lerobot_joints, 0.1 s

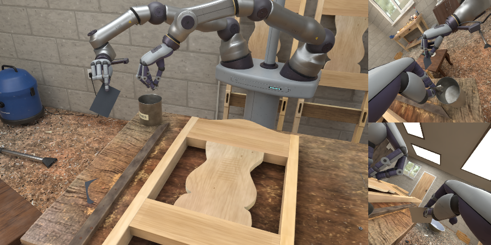R joints 35 57 46 78 65 -109, 687 -420 879, 58 47 -67, 59 33 74, 0, tips 17 44 138, 23 57 139, 6 34 91, -11 28 70. L joints -45 74 45 -20 39 9, 590 -277 896, 1 -1 -100, -72 70 -2, 5, tips 16 -40 136, 23 -54 138, 5 -69 136, -12 -59 134. Camera 1432 316 1335, -75 -41 -51, -48 88 1
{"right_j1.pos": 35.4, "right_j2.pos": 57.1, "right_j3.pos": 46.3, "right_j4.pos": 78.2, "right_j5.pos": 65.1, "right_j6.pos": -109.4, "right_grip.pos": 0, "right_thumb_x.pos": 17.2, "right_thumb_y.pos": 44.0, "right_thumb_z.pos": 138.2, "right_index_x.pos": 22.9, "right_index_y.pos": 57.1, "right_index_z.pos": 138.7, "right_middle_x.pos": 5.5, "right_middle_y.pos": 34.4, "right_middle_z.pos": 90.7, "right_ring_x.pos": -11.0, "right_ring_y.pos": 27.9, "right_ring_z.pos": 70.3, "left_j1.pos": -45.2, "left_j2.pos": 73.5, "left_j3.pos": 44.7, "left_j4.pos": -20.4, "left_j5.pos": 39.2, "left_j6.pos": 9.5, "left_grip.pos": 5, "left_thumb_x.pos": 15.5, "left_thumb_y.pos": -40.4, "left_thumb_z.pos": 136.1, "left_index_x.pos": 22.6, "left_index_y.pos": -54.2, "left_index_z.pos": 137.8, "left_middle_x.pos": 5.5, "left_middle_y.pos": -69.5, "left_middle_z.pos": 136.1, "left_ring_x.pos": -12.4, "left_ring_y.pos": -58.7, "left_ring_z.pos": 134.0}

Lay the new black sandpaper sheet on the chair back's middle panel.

{"right_j1.pos": 35.4, "right_j2.pos": 57.1, "right_j3.pos": 46.2, "right_j4.pos": 78.2, "right_j5.pos": 65.2, "right_j6.pos": -109.4, "right_grip.pos": 0, "right_thumb_x.pos": 18.2, "right_thumb_y.pos": 63.5, "right_thumb_z.pos": 131.3, "right_index_x.pos": 21.9, "right_index_y.pos": 39.1, "right_index_z.pos": 131.7, "right_middle_x.pos": 5.5, "right_middle_y.pos": 32.9, "right_middle_z.pos": 86.7, "right_ring_x.pos": -10.9, "right_ring_y.pos": 27.5, "right_ring_z.pos": 70.8, "left_j1.pos": -46.0, "left_j2.pos": 75.1, "left_j3.pos": 48.7, "left_j4.pos": -23.9, "left_j5.pos": 33.3, "left_j6.pos": 13.6, "left_grip.pos": 0, "left_thumb_x.pos": 18.5, "left_thumb_y.pos": -55.4, "left_thumb_z.pos": 131.1, "left_index_x.pos": 21.6, "left_index_y.pos": -43.3, "left_index_z.pos": 133.9, "left_middle_x.pos": 5.5, "left_middle_y.pos": -69.2, "left_middle_z.pos": 136.1, "left_ring_x.pos": -12.6, "left_ring_y.pos": -58.5, "left_ring_z.pos": 133.2}
